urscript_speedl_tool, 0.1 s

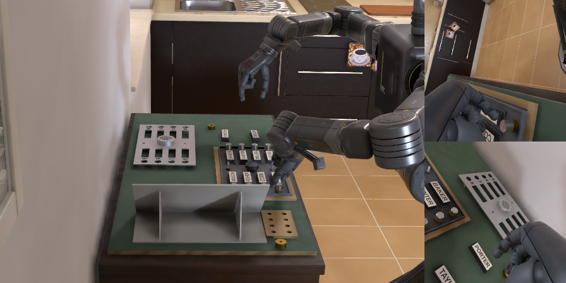R 140 659 2062, -1 100 0, -89 -1 -46, 35, tips 15 12 125, 15 81 126, 6 44 74, -10 40 66, -21 39 59. L 188 743 1628, -34 90 26, -58 1 -81, 25, tips 15 -19 124, 15 -75 126, 6 -43 74, -10 -40 66, -21 -39 60. Base. Camera 804, 1 37 93, 100 -3 0

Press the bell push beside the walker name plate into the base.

speedl(in_tool([-0.004, 0.003, 0.002, 0.00, 0.00, 0.00]), a=5) # right
rq_move(163) # right
set_thumb([0.000, 0.000, 0.000]) # right
set_index([0.000, 0.000, 0.000]) # right
set_middle([0.000, 0.000, 0.000]) # right
set_ring([0.000, 0.000, 0.000]) # right
set_little([0.000, 0.000, 0.000]) # right
speedl(in_tool([-0.016, 0.051, 0.000, -0.01, 1.19, 0.00]), a=5) # left
rq_move(190) # left
set_thumb([0.000, 0.000, 0.000]) # left
set_index([0.000, 0.000, 0.000]) # left
set_middle([0.000, 0.000, 0.000]) # left
set_ring([0.000, 0.000, 0.000]) # left
set_little([0.000, 0.000, 0.000]) # left
set_base([0.000, 0.000, 0.00])
